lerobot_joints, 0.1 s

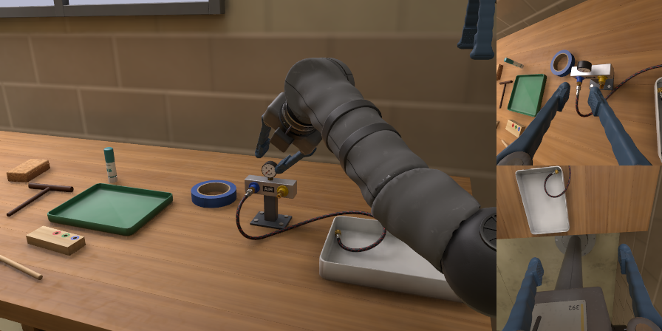R joints 118 33 -74 118 -101 131 -137, 327 -94 375, 0 0 -100, 5 -100 0, 124. L joints 66 31 -58 95 -131 73 -70, 665 17 183, 45 -60 -67, -81 5 -58, 32. Camera 446 814 485, 30 -88 -36, -95 -31 -3
{"right_j1.pos": 117.8, "right_j2.pos": 32.7, "right_j3.pos": -73.8, "right_j4.pos": 118.3, "right_j5.pos": -101.0, "right_j6.pos": 131.0, "right_j7.pos": -136.8, "right_grip.pos": 100, "left_j1.pos": 65.9, "left_j2.pos": 30.8, "left_j3.pos": -57.8, "left_j4.pos": 94.7, "left_j5.pos": -131.4, "left_j6.pos": 72.7, "left_j7.pos": -70.3, "left_grip.pos": 26}

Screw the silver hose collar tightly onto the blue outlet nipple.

{"right_j1.pos": 117.9, "right_j2.pos": 32.7, "right_j3.pos": -73.9, "right_j4.pos": 118.2, "right_j5.pos": -101.0, "right_j6.pos": 131.0, "right_j7.pos": -136.8, "right_grip.pos": 100, "left_j1.pos": 66.4, "left_j2.pos": 31.3, "left_j3.pos": -57.6, "left_j4.pos": 95.5, "left_j5.pos": -130.7, "left_j6.pos": 73.4, "left_j7.pos": -70.3, "left_grip.pos": 26}
